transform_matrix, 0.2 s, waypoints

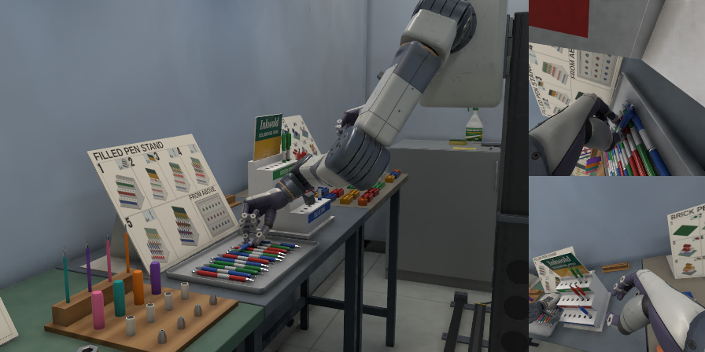R 389 -250 1072, 5 82 -57, 99 -11 -8, 30, tips 15 24 124, 24 69 126, 7 69 125, -10 40 66, -22 39 60. L 483 268 846, 1 64 -77, -100 1 0, 0, tips 15 -35 125, 16 -57 125, 6 -44 70, -10 -40 62, -21 -39 57. Base. Camera -65 1373 1221, 41 -89 -17, -91 -42 -1
right matrix: 0.126 0.991 0.047 0.389 0.558 -0.110 0.823 -0.250 0.820 -0.078 -0.566 1.072; gripper: 0.030; thumb: 0.015 0.024 0.124; index: 0.024 0.069 0.126; middle: 0.007 0.069 0.125; ring: -0.010 0.040 0.066; little: -0.022 0.039 0.060
left matrix: -0.005 -1.000 0.008 0.483 -0.767 0.009 0.641 0.268 -0.641 -0.003 -0.767 0.846; gripper: 0.000; thumb: 0.015 -0.035 0.125; index: 0.016 -0.057 0.125; middle: 0.006 -0.044 0.070; ring: -0.010 -0.040 0.062; little: -0.021 -0.039 0.057
base: 0.000 0.000 0.000

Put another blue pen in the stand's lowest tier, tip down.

right matrix: 0.127 0.991 0.047 0.390 0.558 -0.110 0.823 -0.250 0.820 -0.078 -0.566 1.072; gripper: 0.031; thumb: 0.015 0.023 0.125; little: -0.021 0.039 0.060
left matrix: -0.005 -1.000 0.009 0.483 -0.767 0.010 0.641 0.268 -0.641 -0.003 -0.767 0.846; thumb: 0.016 -0.040 0.123; index: 0.017 -0.052 0.124; middle: 0.006 -0.044 0.069; ring: -0.010 -0.041 0.060; little: -0.021 -0.040 0.055
